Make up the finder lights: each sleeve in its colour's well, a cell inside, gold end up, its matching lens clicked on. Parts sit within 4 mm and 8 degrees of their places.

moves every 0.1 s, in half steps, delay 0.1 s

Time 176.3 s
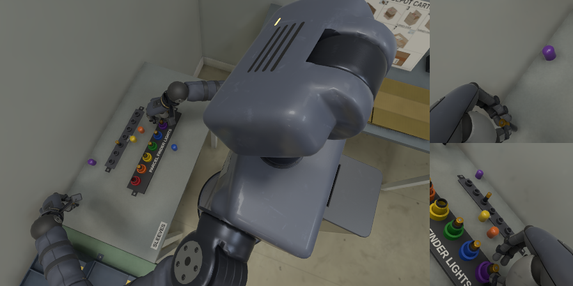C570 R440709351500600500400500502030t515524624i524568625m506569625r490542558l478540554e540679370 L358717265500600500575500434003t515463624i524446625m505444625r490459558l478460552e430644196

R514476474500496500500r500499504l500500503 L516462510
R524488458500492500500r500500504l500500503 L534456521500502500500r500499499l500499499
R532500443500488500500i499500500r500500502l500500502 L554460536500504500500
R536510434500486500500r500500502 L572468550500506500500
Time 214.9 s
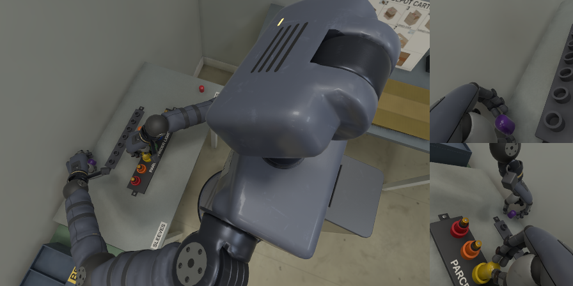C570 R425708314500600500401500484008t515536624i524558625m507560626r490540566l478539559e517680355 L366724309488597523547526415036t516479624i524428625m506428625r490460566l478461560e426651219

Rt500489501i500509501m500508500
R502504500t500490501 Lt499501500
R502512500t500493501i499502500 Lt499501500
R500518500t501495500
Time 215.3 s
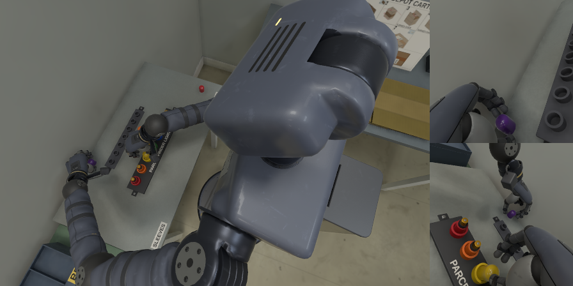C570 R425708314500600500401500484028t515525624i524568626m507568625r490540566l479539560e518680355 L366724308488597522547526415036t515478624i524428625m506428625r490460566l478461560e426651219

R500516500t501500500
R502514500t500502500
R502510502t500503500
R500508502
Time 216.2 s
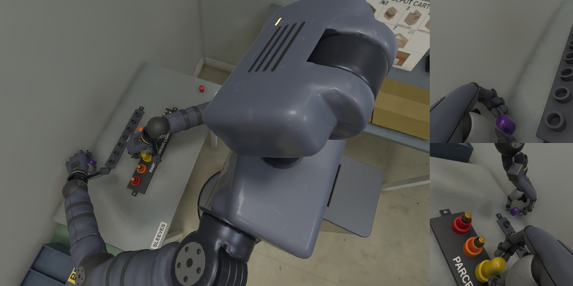C570 R426712314500600500401500484026t515526625i523567626m507567625r490540566l479539560e519681355 L366724308488597522547526415036t515479624i524428625m506428625r490460566l478461560e426651219

Rt500503500i500497500m500498500
Rt500505498i500498499m499499499
Rt501510497i499495498m499497498r500501498l500500498 Lt499502500
Rt501514496i499493498m500494498r500500497l500500497
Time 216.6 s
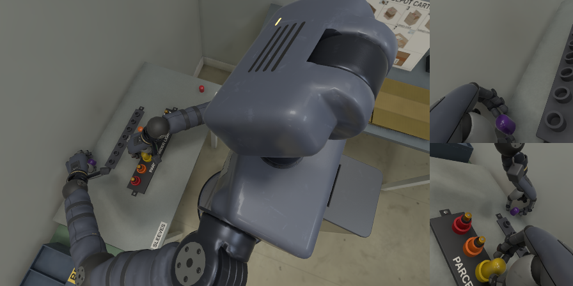C570 R426712314500600500401500484021t515529624i524565626m506565625r490540566l479539559e519681355 L366724308488597522547526415036t515479624i524428625m506428625r490460566l478461560e426651219

Ri499492498
Rm500494498r500500497l501500497 Lt499502501
R500498500i499491498r500500497
R500494500t501513496i499492498l501501498
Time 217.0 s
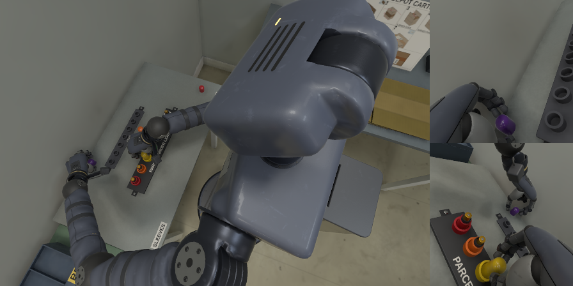C570 R426712314500600500401500484019t515530624i524564625m506563625r491540562l479539556e519681355 L366724309488597523547526415036t515479624i524428625m506428625r490460566l478461560e426651219

R500492500r499500497l500500498
R500490500
R500492500r500501497l500500498
hold
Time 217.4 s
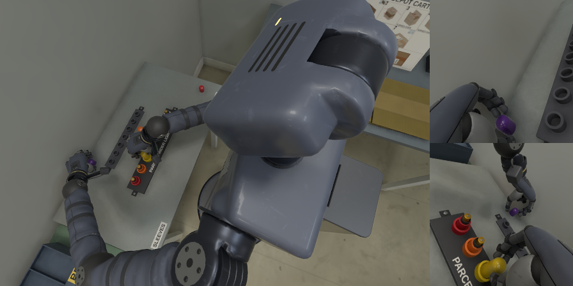C570 R426710314500600500401500484019t515530624i524564626m506563625r490540558l479539553e518681355 L366724309488597522547526415036t515479625i524428625m506428625r490460566l478461560e426651219

hold
Rr499501499l500501499
hold
R500504500t501507498i499496499m500497499 Lt500494499i499508500m501508500
R500512500t500500501i500499500m500499500r501499500l500499501 L500504498i499510500m501510500
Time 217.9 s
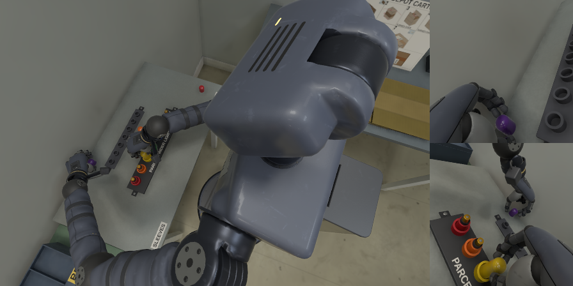C570 R426711314500600500401500484019t515530624i524564626m506563625r490541557l479541552e518681355 L366724309488597522547526415034t515478625i524429625m506429625r490460566l478461560e426651219

R500514500t500499500i500502500m500502500 Li500505500m500504500
Rt500498500i500503500m500503500 L500502502t500496500i500504500m500504500
Rt500497499i500504500m500504500 Lt500499500i500501500m500501500
Rt500493500i500507500m500507500r500500502l501500502 Lt501494499i499504499m500504499r500500498l501500498
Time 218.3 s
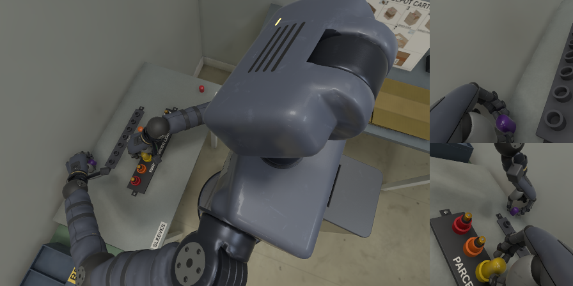C570 R426712314500600500401500484025t515527624i524567626m506566625r491540557l478539552e519681355 L366724308488597522547526415022t515473624i524436626m507436625r490460566l478461560e427651220

R500494500t500494500r500499503 Lt501489497i499506498m499505498r500500497
R500480500r499500507l500500504 Lt501488497m499506498l501499497
R501466504i499501499 Lt501487497i499507498m500507498r500500497
R505454509l500500503 Lr500500497l501500498
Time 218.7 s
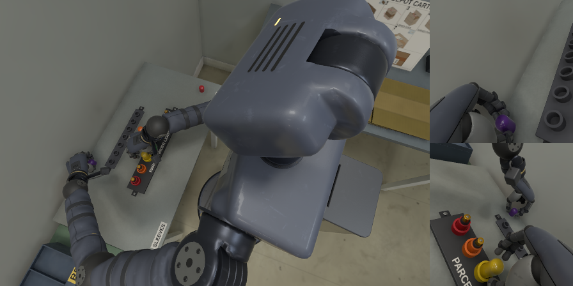C570 R426707314500600500401500484036t515522624i524573625m506572625r490540564l478539557e518680355 L366724308488597523547526415019t515472624i523437625m506437625r490460562l479460556e427651220

R518458528500504500500r500500502 L502494500i499507498l500500498
R536474553500506500500r500500502l500500502 L504482501r500500497l500500498
R551490571500508500500e555496552 L518470511l500500498
R557500580500510500500 L542464526
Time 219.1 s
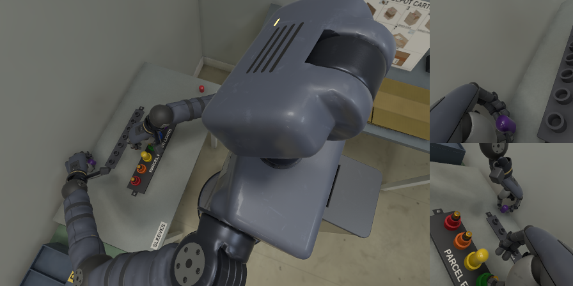C570 R432702324500600500401500488036t515521624i523573625m506572625r490540566l478539559e524679363 L368721309488597523547526415019t515472624i523438625m507438625r490460559l479460554e426649218

R558504586500512500500l501500501 L564462535r500499498l500499498
R560508586500512498500 L577466543500498500500
R562510586500514498500 L584472546500496500500
R560510586500514500500 L586476547500496500500r500499499l500499499
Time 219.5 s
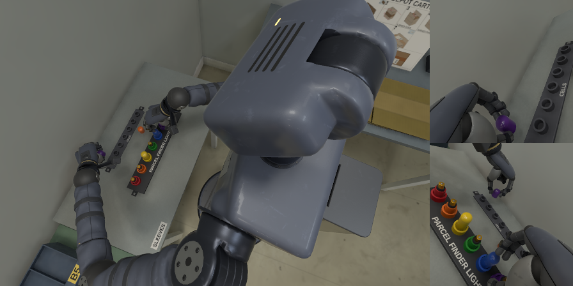C570 R445704343500600500400500498036t515521624i523573625m506572625r490540566l479539560e541677374 L384714318487597522548526416019t515472624i523438625m507438625r490459558l478459552e430655215

R560512588500516500500 L586478547500496500500
R560512588500516500500 L586480549500496500500
R560510588500516500500 L586480549500496500500r499499499
R560510588500516500500 L588478549500496500500e527532532
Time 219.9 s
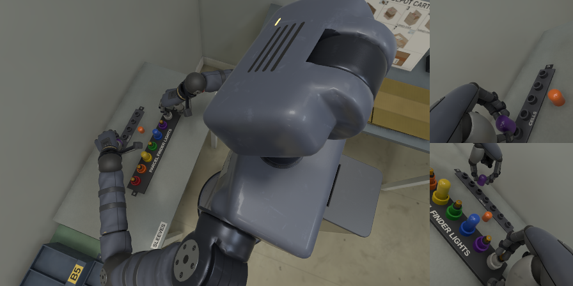C570 R458706363500600500400500510036t515521624i523573625m506572625r490540566l479539560e559669382 L402709329487597522550526418019t515472624i523438625m507438625r490458557l478458551e437664220

R560510586500514500500 L588478547
R560510586502514500500 L588480549500498500500
R560510588502514498500 L588480549500496500500
R560512588500514498500 L588482549
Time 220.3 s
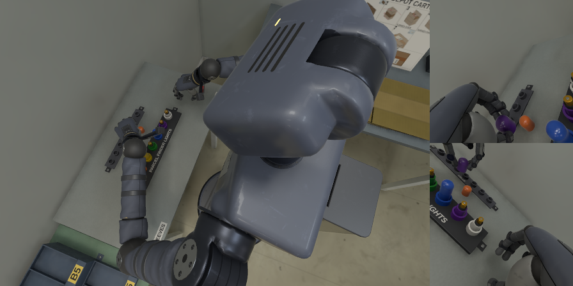C570 R470708382500600500402500520036t515521624i523573625m506572625r490540566l479539560e574657389 L421704340486597522553526419019t515472624i523438625m507438625r490458556l478458551e444671229

R557516584500512500500 L584486548500498500500
R552522577500508500500 L579494542
R542526560500506500500 L564504535500498500500e530514538
R524526537 L538514521r500499499
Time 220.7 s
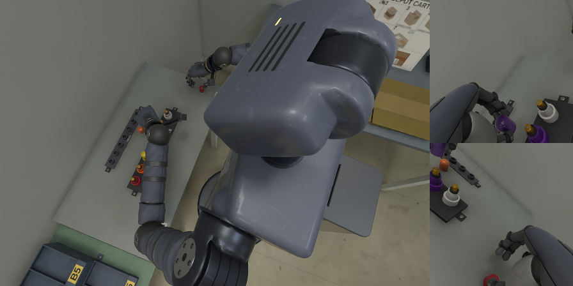C570 R481713399500600500404500527036t515521624i523573625m506572625r490540566l479539560e583646392 L438703350486597522554526420019t515472624i523438625m507438625r490458556l478458551e451676240

R511520517 L516516510
R503510504 L504508501t502486497
hold
hold
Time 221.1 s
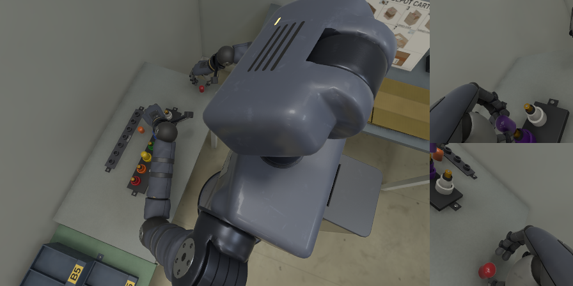C570 R483715401500600500404500527036t515521624i523573625m506572625r490540566l479539560e583645392 L440705351486597521554526420019t515472624i523438625m507438625r490457556l478458551e453676241

hold
R500510500 L500510500
R500520500 L500520498
R500530500 L500524498
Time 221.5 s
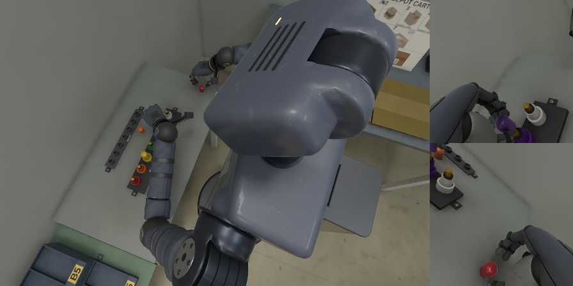C570 R483717401500600500404500527036t515521624i523573625m506572625r490540566l479539560e583647391 L440707351486597521554526420019t515472624i523438625m507438625r490457556l478458551e454677241

R500532500 L500522500
R500528500 L500520500
R502520500 L500516500
L500510500
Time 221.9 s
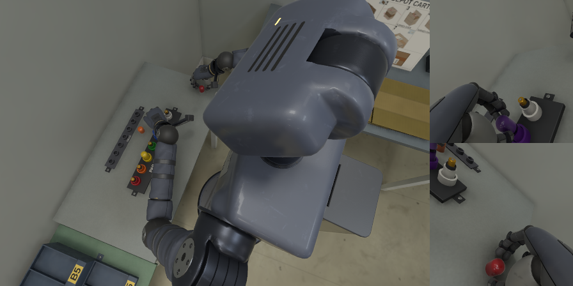C570 R483724401500600500404500527036t515521624i523573625m506572625r490540566l479539560e582650390 L440712351486597521554526420019t515472624i523438625m507438625r490457556l478458551e455677240

L500506500
hold
hold
Lt501490497i500504499m499505498
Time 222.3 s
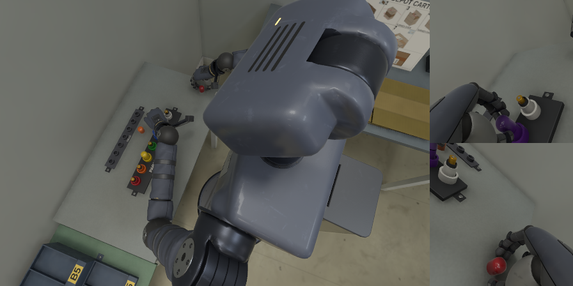C570 R483724401500600500404500527036t515521624i523573625m506572625r490540566l479539560e582650390 L440712351486597522554526420019t515472624i523438625m507438625r490457556l478458551e455678240

Lt500497499i500501499m500502499
Lt500501500i500499500m500499500
Lt500502500i500498500m500498500
Lt500503500i500497500m500497500
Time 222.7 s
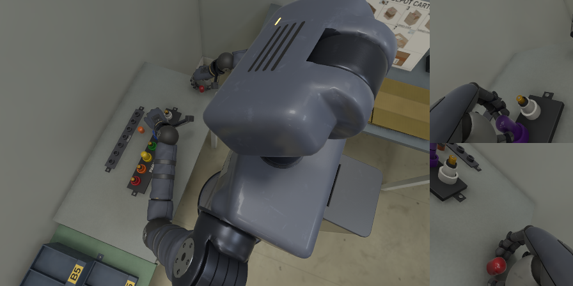C570 R483724401500600500404500527036t515521624i523573625m506572625r490540566l479539560e582650390 L440712351486597521554526420023t515474624i524436625m506436625r490457556l478458551e455678240

Lt500504500i500496500m500496500
Lt500506500i500493500m500492500r500502504l500501502
Lt500504500i500494500r500501504l501502505
Lr500502507l500501504
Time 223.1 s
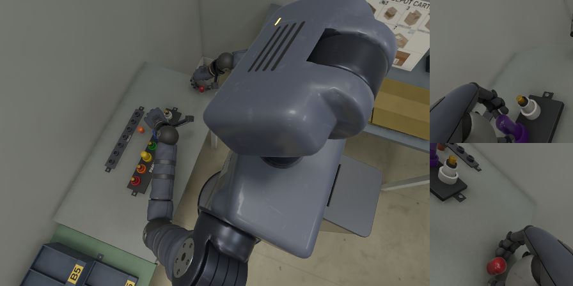C570 R483724401500600500404500527036t515521624i523573625m506572625r490540566l479539560e582650390 L440712351486597521554526420035t515479624i524429625m506429625r490459559l478460554e455678240

Li500498500
Lr500500503l500500502
Lr500500502
Lr500500502
Lr500500502l501500502
Lr500500502
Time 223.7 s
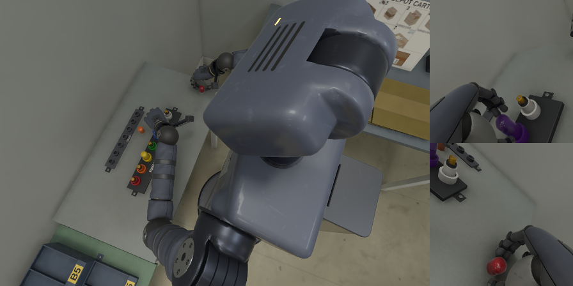C570 R483724401500600500404500527036t515521624i523573625m506572625r490540566l479539560e582650390 L440712351486597521554526420037t515480624i524427625m506427625r490459565l478460558e455678240

L500494500
L500486500498500500500l500501501
L498478502489500494500
L497472505478500485500
L497474507471500482500
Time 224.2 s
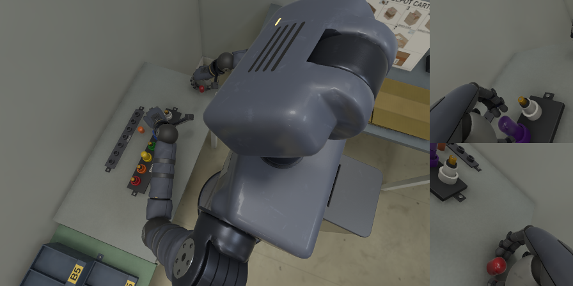C570 R483723401500600500404500527036t515521624i523573625m506572625r490540566l479539560e582650390 L440708351491599513555516418037t515480624i524427625m506427625r490460566l478461559e452675244

R498502500 L499482506471500482500
L501490504482500489500
hold
hold
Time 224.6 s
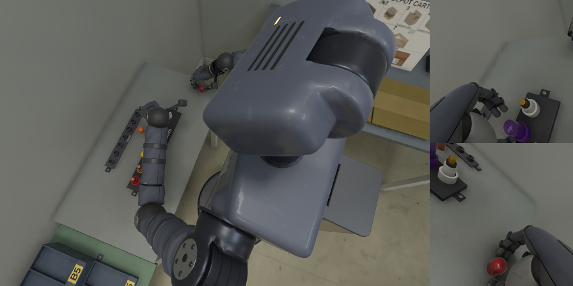C570 R483724401500600500404500527036t515521624i523573625m506572625r490540566l479539560e582651389 L440706352500600500556500417037t515480624i524427625m506427625r490460566l478461559e450672251

hold
hold
hold
Lt500491500i500507500m500508500
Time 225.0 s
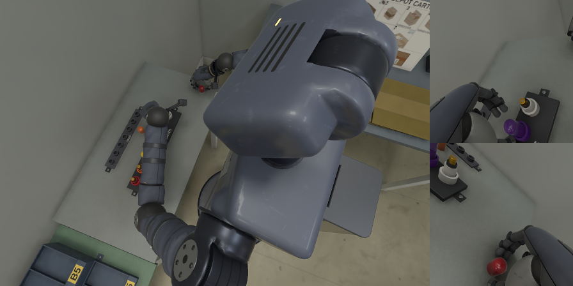C570 R483724401500600500404500527036t515521624i523573625m506572625r490540566l479539560e582651389 L440706351500600500556500417037t515480624i524427625m506427625r490460566l478461559e450672251

Lt500488500i500511500m500512500
L500500498t500488500i500511500m500512500
Li500509500m500505500
Lt500496500i500504500m500504500
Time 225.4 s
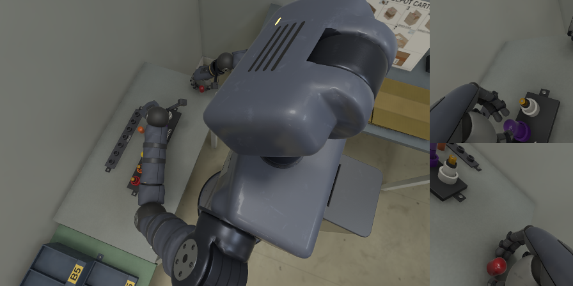C570 R483724401500600500404500527036t515521624i523573625m506572625r490540566l479539560e582651389 L440706351500600500556500417014t515468625i524438625m506439625r490460566l478461559e450672251

Lt500500499i499500500m500501500
Lt501490497i499504499m500506498r500500499l501500499
Lt500498500i500502500m500502500r500501500l501500500
Lt501490497i499505499m500505498r500500499l501500499
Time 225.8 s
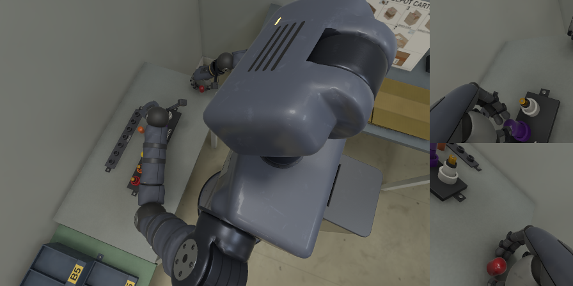C570 R483724401500600500404500527036t515521624i523573625m506572625r490540566l479539560e582651389 L440706351500600500556500417003t515462623i524443625m506444625r490460566l479461559e450672251

Lt502481492i498509496m499509495r500500497l500500498
Lt500499500i500501500m500501500r500499500l500500501
Lt500496498i500503499m500502499r500500498l500500499
Lt500503501i500500501m500499501r500500497l501499497
Lt499508503i501497501m500496502r500500501l500500501
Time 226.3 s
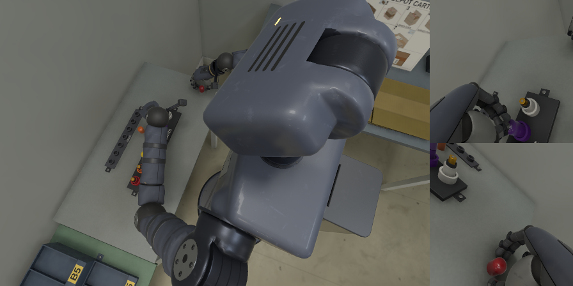C570 R483724401500600500404500527036t515521624i523573625m506572625r490540566l479539560e582651389 L440706351500600500556500417000t516456621i523446624m506447623r490460563l479461557e450672251

Lr500500502l500500502
Ll500500502
Lr500500501l500500501
L500502500
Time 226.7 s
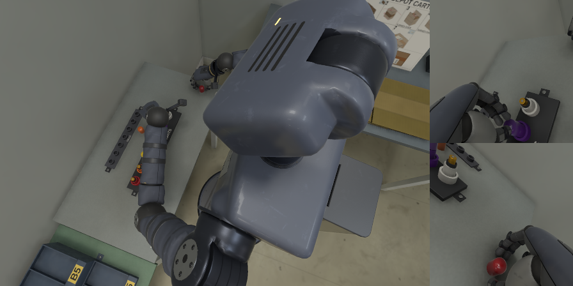C570 R483724401500600500404500527036t515521624i523573625m506572625r490540566l479539560e582651389 L440706351500600500556500417006t515464624i524443625m506443625r490460565l479461559e450672251

hold
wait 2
L500502500
L500508500
L500514500
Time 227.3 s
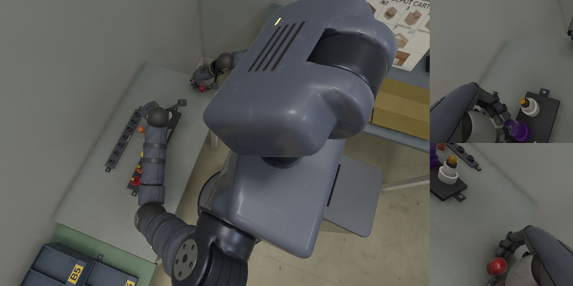C570 R483724401500600500404500527036t515521624i523573625m506572625r490540566l479539560e582651389 L440706352499600500556501417006t515464625i524443625m506443625r490460566l478461559e450672251

L500520498e497500496
R500500500 L499526496498500498500m501498501
L499532496m501497502
L501536496m501496503
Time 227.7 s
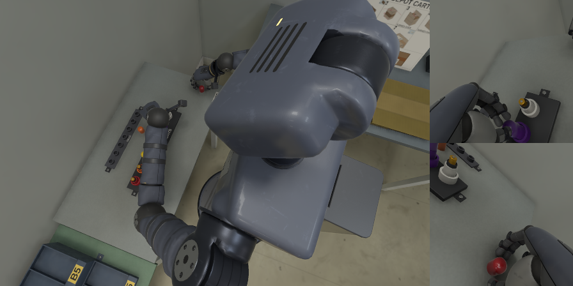C570 R483724401500600500404500527036t515521624i523573625m506572625r490540566l479539560e582651389 L439707352499600501556502417006t515465625i524443625m506445623r490460566l478461559e449671251

L501538494t501498500m500495504
hold
Lm500494505
Lt501498499
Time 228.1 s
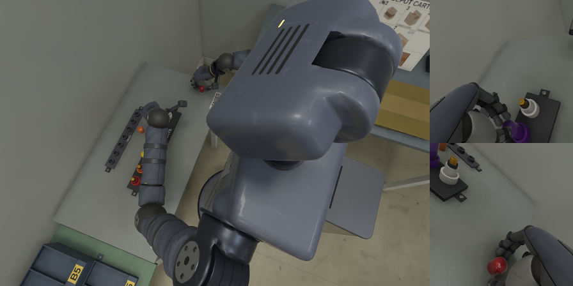C570 R483724401500600500404500527036t515521624i523573625m506572625r490540566l479539560e582651389 L440707352499600502556502417006t514465625i524443625m506445623r490460566l478461559e450672251

Lm501493506
L501534494t502503499i500495500m501488506
L501522494t502510500i500489500m501479506
L501508494t502512500m501476506
L501504494t500510500m501475505
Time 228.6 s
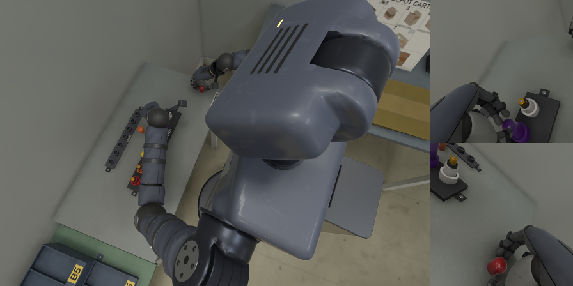C570 R483724401500600500404500527036t515521624i523573625m506572625r490540566l479539560e582651389 L440707352499600501556501417023t516473624i524434625m506435625r490460566l478461559e449672251

Lt499503500m500481504
L500502500t499499500m499503498
L500502500m499511497
L500508498m500512497
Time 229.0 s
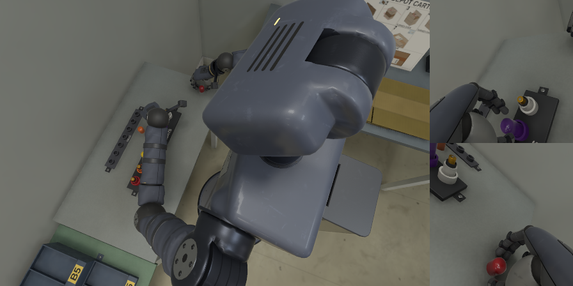C570 R483724401500600500404500527036t515521624i523573625m506572625r490540566l479539560e582651390 L440708351500600500556500417031t515475624i524432625m506426626r490460566l478461559e450672251

L500514498m500506499
L500516498
L502514500
L502512498
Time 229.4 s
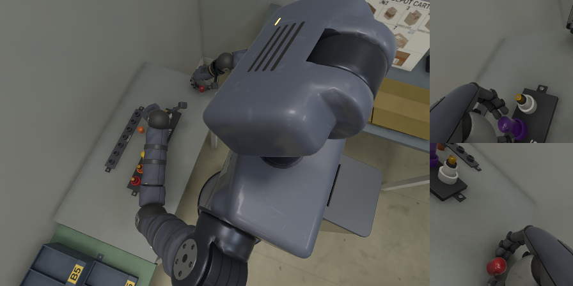C570 R483724401500600500404500527036t515521624i523573625m506572625r490540566l479539560e582651389 L440711351500600500556500417028t515475624i524432625m506431625r490460566l478461559e450673250

hold
L500504500
hold
L500500500
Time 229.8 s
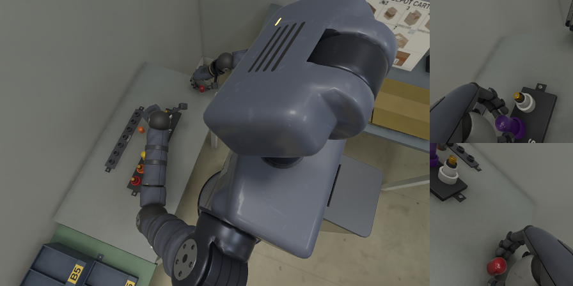C570 R483724401500600500404500527036t515521624i523573625m506572625r490540566l479539560e582651390 L440712351500600500556500417028t515475624i524432625m506431625r490460566l478461559e451673250

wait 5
L500500498
hold
hold
hold
Lt500497500i500505500m500505500
hold
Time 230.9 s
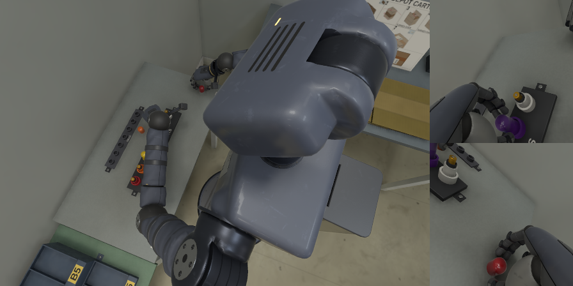C570 R483724401500600500404500527036t515521624i523573625m506572625r490540566l479539560e582651389 L440712351500600500556500417028t515475624i524432625m506432625r490460566l478461559e451673250

Lt500497500i500505500m500505500
Lt500497500
Lt500499500
L500500500t500494498i499503499m500504498r500500499l501500499
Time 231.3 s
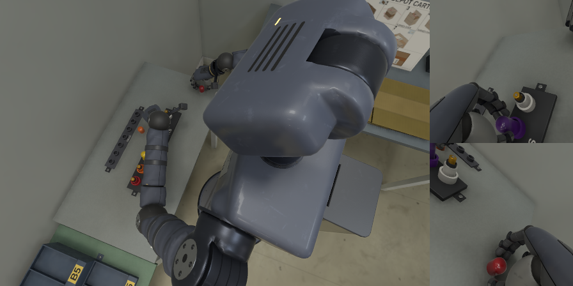C570 R483724401500600500404500527036t515521624i523573625m506572625r490540566l479539560e582651389 L440712351500600500556500417021t515472624i524437625m506436626r490460566l478461559e451673250

Lt501488497i499505498m500506497r500500497l501500497
Lt501487496i499506498m500507497
Lt501487497r500500497l501500497
Li499506499r500500497l501499498
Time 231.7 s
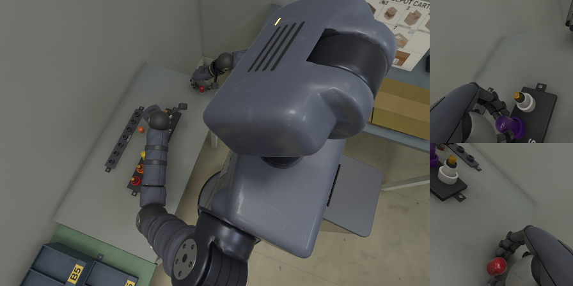C570 R483724401500600500404500527036t515521624i523573625m506572625r490540566l479539560e582651389 L440712351500600500556500417018t516471624i524438625m506437625r490460563l479461556e451673250

L500498500l501499498
L500494500r500500497l500500498
L500490500
L500490500i499506498r500499497l500500498
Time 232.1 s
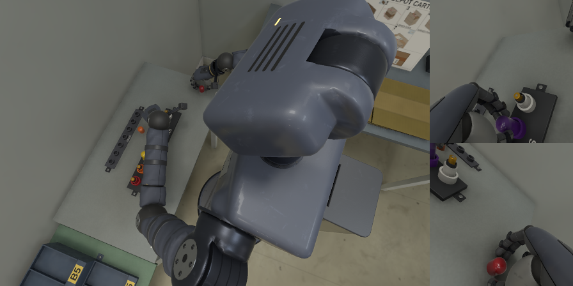C570 R483724401500600500404500527036t515521624i523573625m506572625r490540566l479539560e582651389 L440711351500600500556500417018t516471624i524438625m506437625r490460559l479461554e450673250

L500492498
hold
Lr499499498l500499499
L500500500
